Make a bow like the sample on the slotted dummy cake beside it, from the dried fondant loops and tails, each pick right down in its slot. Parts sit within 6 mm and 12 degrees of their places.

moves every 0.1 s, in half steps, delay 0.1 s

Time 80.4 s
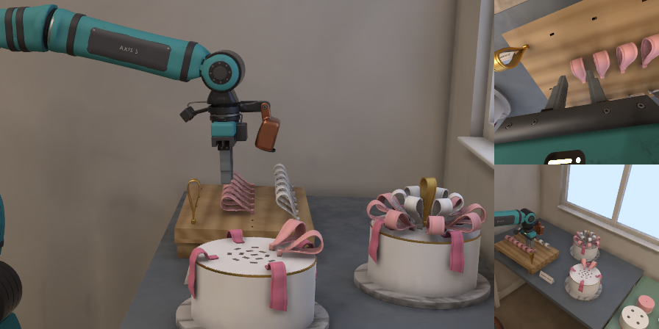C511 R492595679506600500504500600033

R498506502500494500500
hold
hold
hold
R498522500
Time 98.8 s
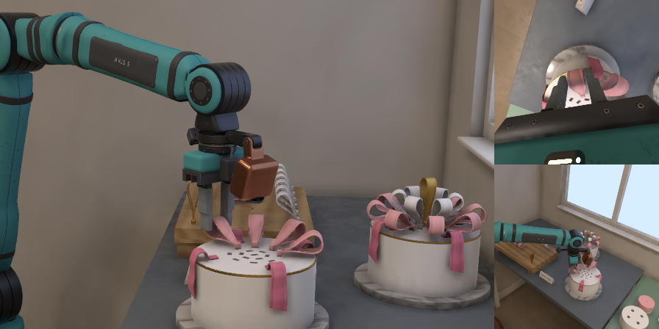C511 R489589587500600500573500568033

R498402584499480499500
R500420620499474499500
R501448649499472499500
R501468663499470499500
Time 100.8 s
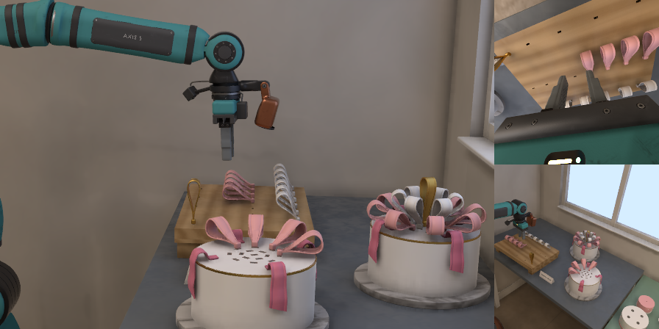C511 R492588700506600499507501600033

R499548516
R498524506
hold
hold
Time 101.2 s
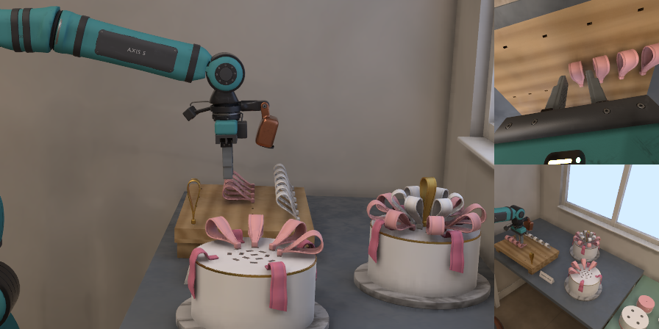C511 R492596704506600500501500600033

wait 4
R498498498
hold
hold
hold
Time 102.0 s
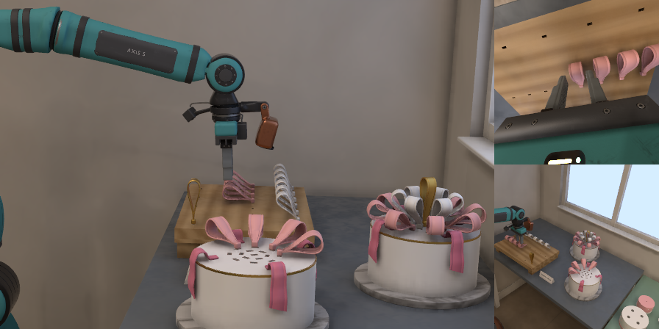C511 R492596703506600500502500600033

R498522500
R498546500
R500558500
R500552500
R498534500
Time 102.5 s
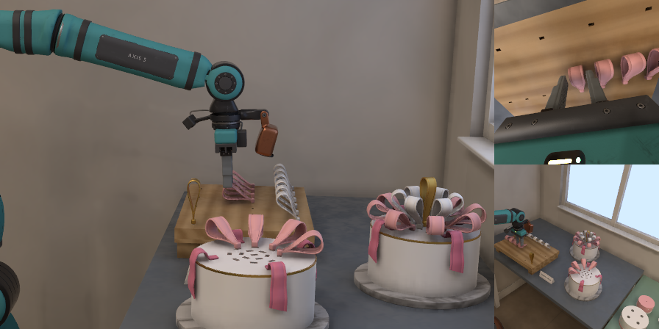C511 R492603703505600500502500600033

hold
hold
hold
hold
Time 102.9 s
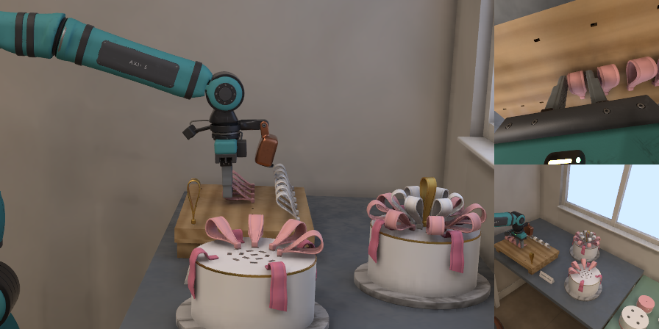C511 R492606703506600500502500600033

R498498500500500498497
hold
R498498500500500500497
hold
R500498500500500500497
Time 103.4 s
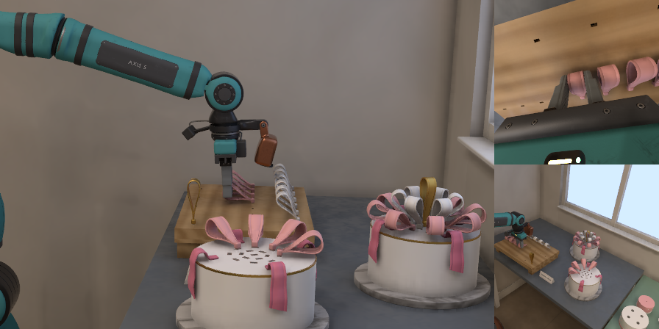C511 R492606703506600500502500600027

hold
R498498500500500500497
hold
R496486500500500500497
R496464500
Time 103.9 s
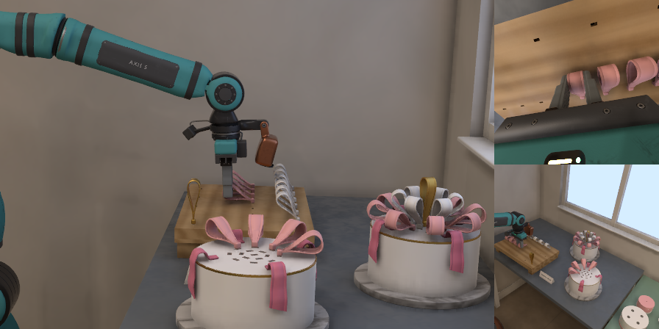C511 R492606703506600500501500600024

R494436500
R492412500500500500497
R492394488
R491382466500500500497
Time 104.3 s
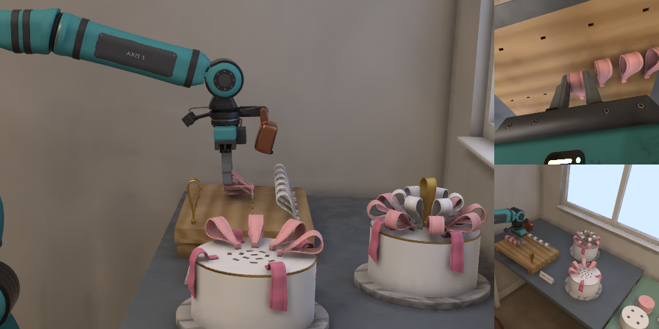C511 R491592703506600500501500600023

R491384430
R490400390500500502500
R488426360
R486450340
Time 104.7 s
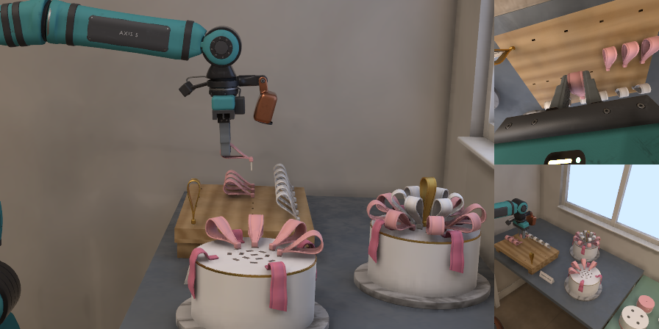C511 R490578689505600501502499600023

R485468330498502502497
R483482324
R485490322498502504500
R486496322
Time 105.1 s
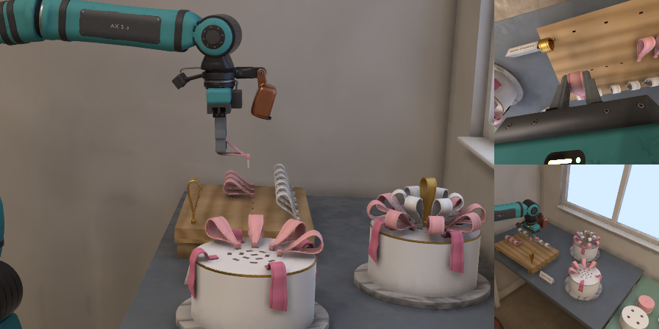C511 R488574662504600501502499600023

R486498324
R486500324498500502500
R483500324
R483500324498500502500
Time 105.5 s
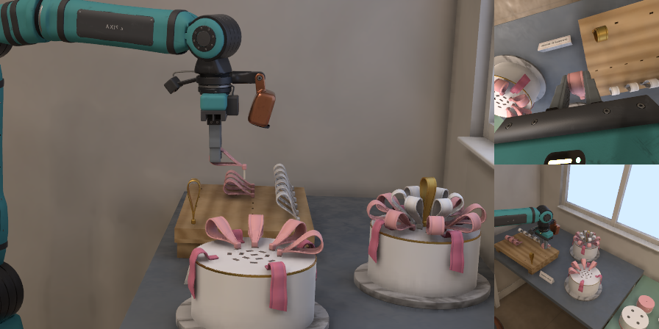C511 R486574633503600501503499600023

R485500324
R485500324498500502500
R485500324498500504500
R485500322
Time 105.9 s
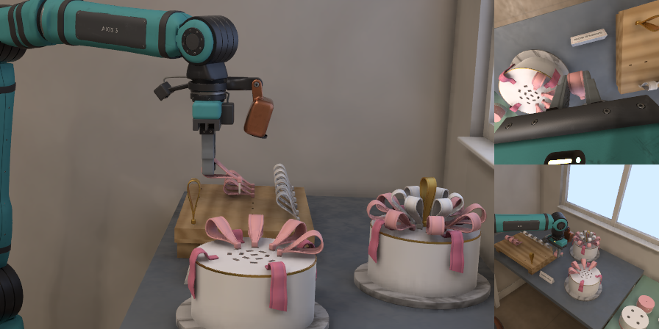C511 R484574605502600501503499600023

R485500328
R486502336498502502500
R486506360
R489512392
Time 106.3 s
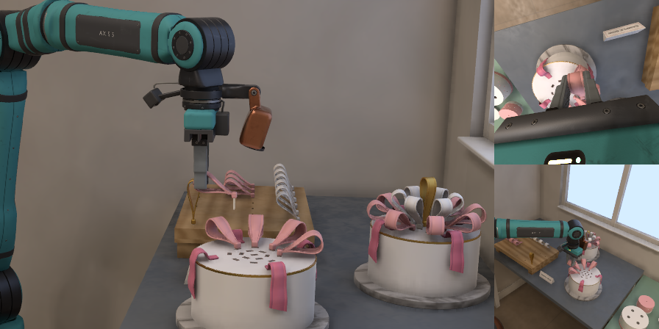C511 R482574579501600501503499600023

R492512428
R495508462
hold
hold
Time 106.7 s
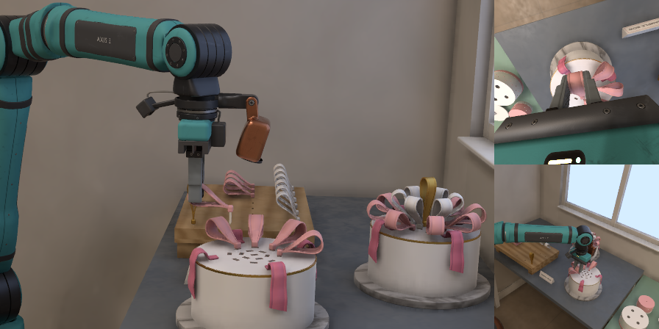C511 R481576570500600501504499600023

R498498500498500500500
hold
hold
R498496502
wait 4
R498496502
hold
hold
R496524502
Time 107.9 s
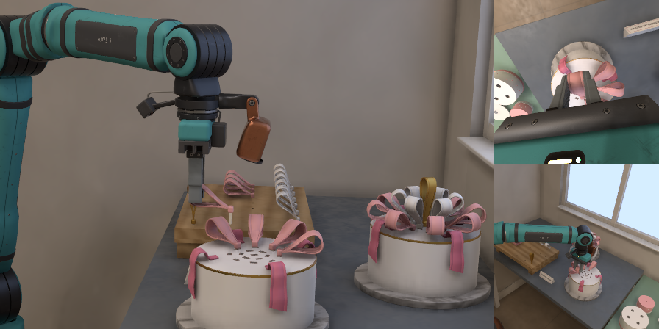C511 R482576570500600500504500600023

R496552502
R496568502
R498564502
R498550502
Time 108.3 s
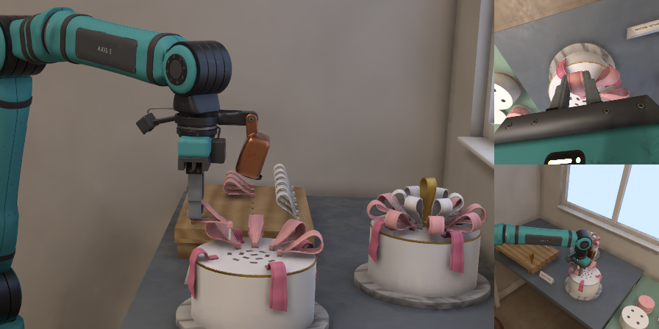C511 R482586570500600500504500600023

R498540502
R498534500
R496530500
R496520500
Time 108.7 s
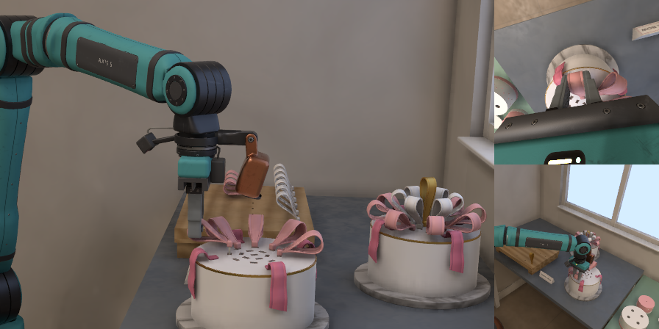C511 R482592570500600500504500600023

hold
R498502502
hold
R498498502
hold
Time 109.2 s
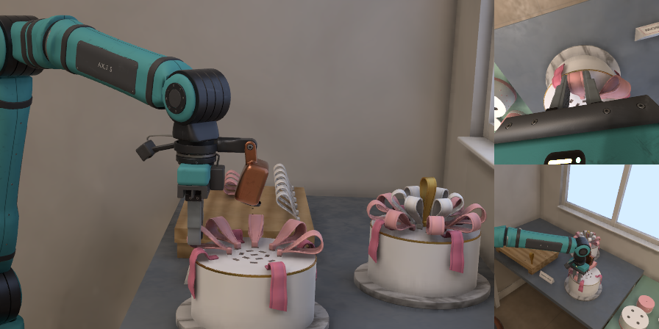C511 R482593570500600500504500600023

R498498502500500500510
hold
hold
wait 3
R496472500
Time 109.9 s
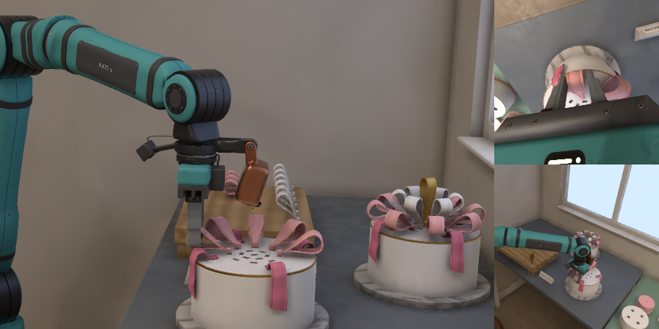C511 R482594570500600500504500600033

R496446502
R499410514
R499392534
R503400578
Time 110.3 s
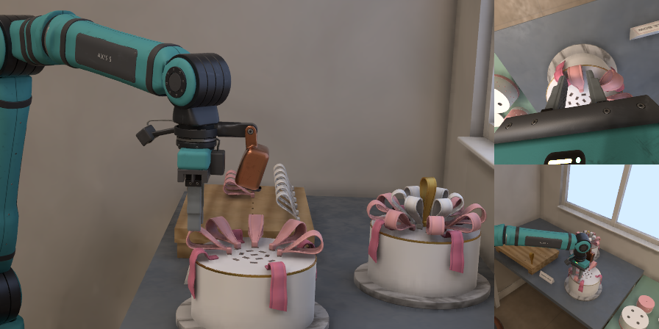C511 R482583571500600500504500600033

R506422618
R508452650500498498500
R510472664
R508486670
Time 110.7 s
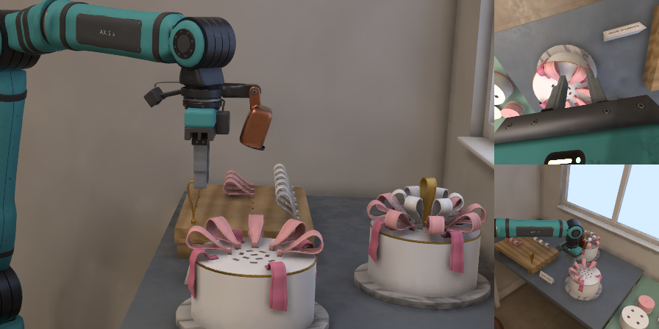C511 R483573592501600499503501600033

R509494670
R511496670502500498500
R511498670
R511498672502500496500
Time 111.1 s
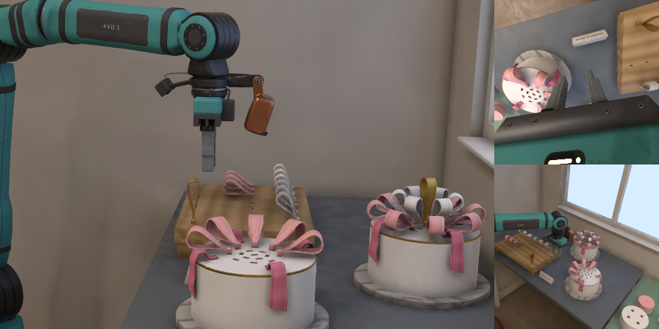C511 R485572619501600499503501600033

R509498672
R509498672
R509498672
R511504672502498498500
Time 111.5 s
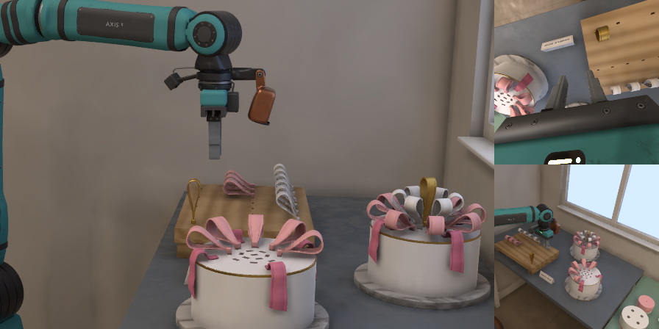C511 R487572646502600499503501600033

R511504672
R510510672502498496500
R512514670
R509520670
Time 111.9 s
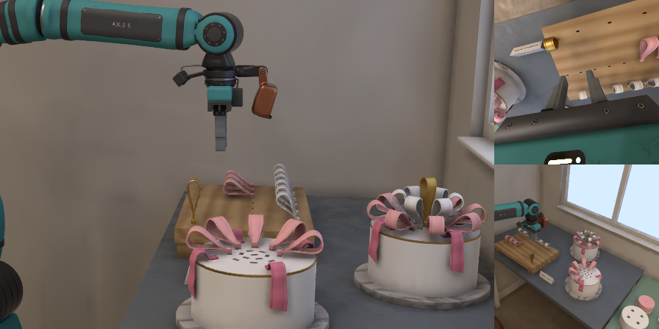C511 R489574677504600499502501600033

R511530668502500498500
R511542666
R511556660502500498500
R508574640502500498500
